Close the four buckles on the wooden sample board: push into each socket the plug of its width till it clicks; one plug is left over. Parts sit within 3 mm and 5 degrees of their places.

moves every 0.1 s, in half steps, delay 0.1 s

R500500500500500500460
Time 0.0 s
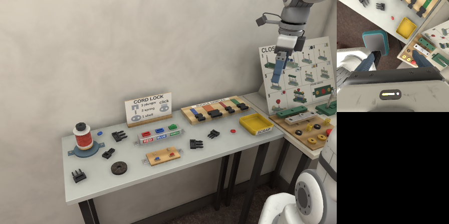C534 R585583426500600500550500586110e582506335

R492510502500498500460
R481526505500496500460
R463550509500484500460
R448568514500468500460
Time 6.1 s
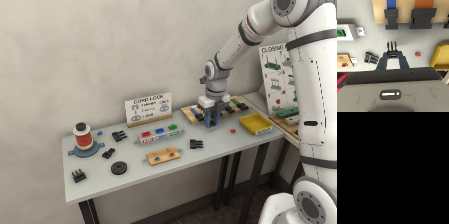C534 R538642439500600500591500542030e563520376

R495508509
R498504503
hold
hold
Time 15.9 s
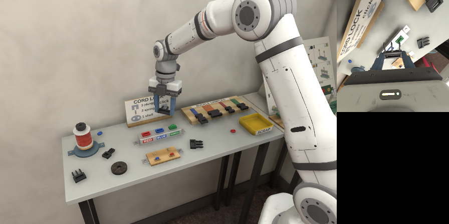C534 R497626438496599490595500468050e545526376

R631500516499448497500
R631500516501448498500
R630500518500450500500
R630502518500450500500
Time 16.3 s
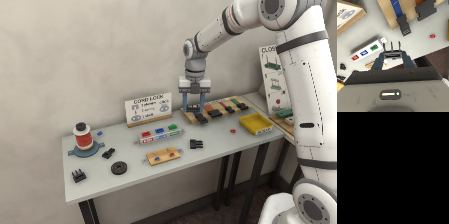C534 R524626441500599490600500504050e557521375

R623516521501454498500
R611532523501462498500
R585552525499474497500
R557564525498484499500
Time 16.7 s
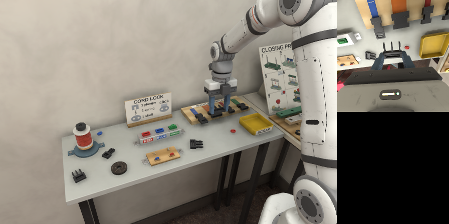C534 R548631445503599490594500533050e567520376

R529566521500492500500
R512556516
R501536510501498498500
R497520505
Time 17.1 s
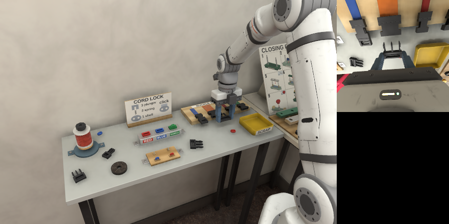C534 R554643449504599490592500538050e568525385

R496508503
R500504500
hold
hold
hold
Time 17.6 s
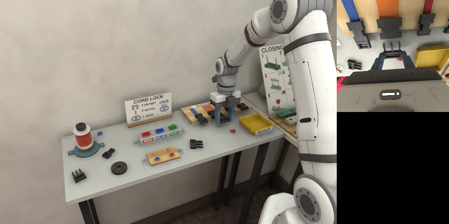C534 R553645449505599490592500539050e568526387

R500506500
R499510502
R497510505
R498504508
R496500511
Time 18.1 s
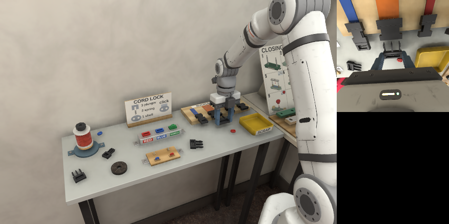C534 R553647450505599490592500539050e567527388

R494498515
R491500520
R489500524
R489500528
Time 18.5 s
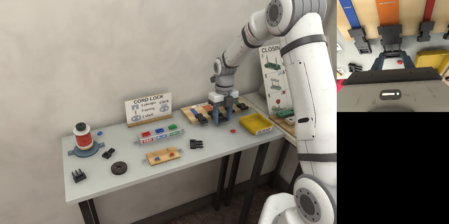C534 R552647452505599490592500539050e567529390

R490502526
R490500522
R491500520
R489500524
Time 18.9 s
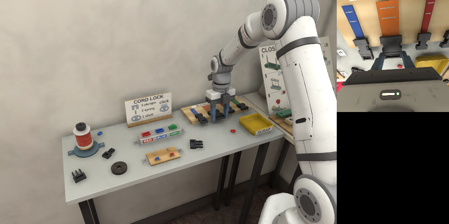C534 R550647457505599489592500539050e565532393

R488502530503500502500
R488502530
hold
hold
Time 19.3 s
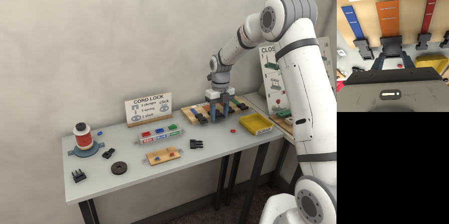C534 R550647457506599487592500539050e565533394

R494502519
R498502508
R500500500
R504500493
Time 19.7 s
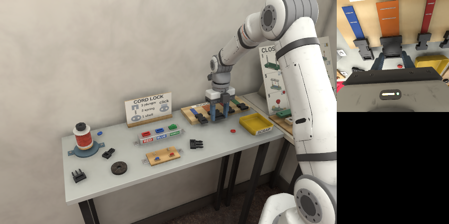C534 R550647457505599489592500539050e565532393

R505500491
hold
hold
R503500495500500500513
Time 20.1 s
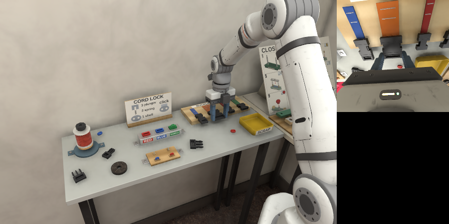C534 R550647457504599490592500539050e566531392

R501500498
hold
hold
hold
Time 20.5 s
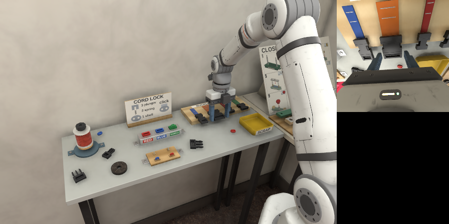C534 R550647457504599490592500539063e566531392

hold
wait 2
R500480500
R497460498500500500483
R482442492502502501500
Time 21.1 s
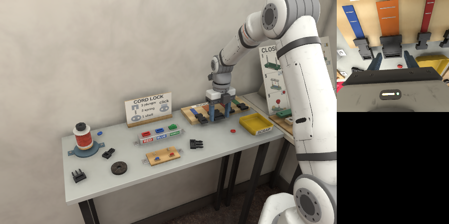C534 R550646457504599490592500539063e566531392

R462440481502506501500
R433448469506510501500
R408462455510516503500
R392480448516522504500
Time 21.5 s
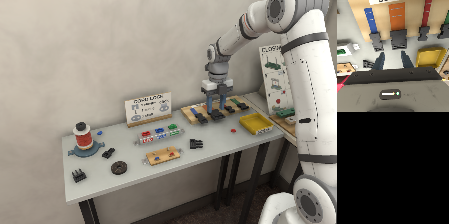C534 R543634454503600492594500535046e564525384

R387492448519528506500
R387498448522530506500
R387500448520530505500
R387500448521530503500
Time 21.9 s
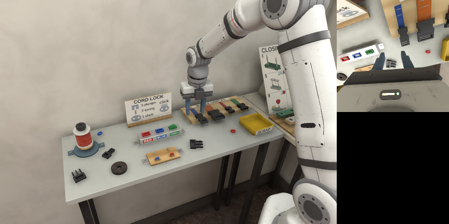C534 R520631443500600505599499517046e557520373

R387500448521530503500
R387498448522532501500
R390498447522532501500
R389498449522532498500
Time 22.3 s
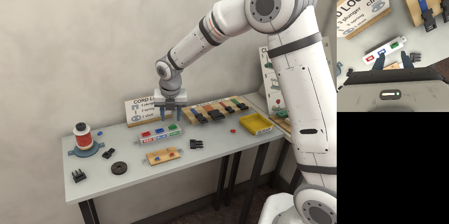C534 R496631433502598521600499495046e547520365

R390500447522530498500
R390500447521530496500
R392500448521530496500
R392502448519530495500
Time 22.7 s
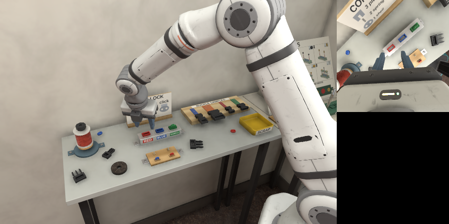C534 R473631422510593534597499474046e532525360

R396506448519528495500
R407514452515520494500
R421524460509512496500
R443532470505508498500
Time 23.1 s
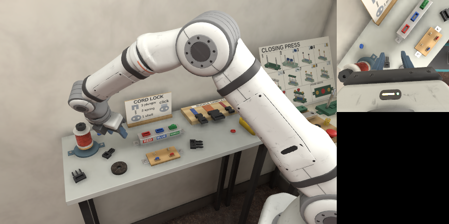C534 R452632411522588543590500456046e515537355

R459534479
R476526489
R490516494
R498508499
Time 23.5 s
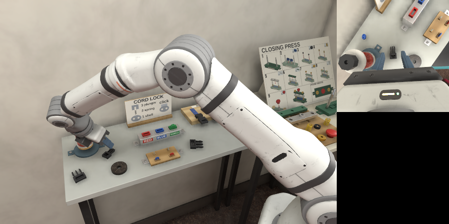C534 R442639407524586544588500453046e506545354

R501504498
R500502500
hold
hold
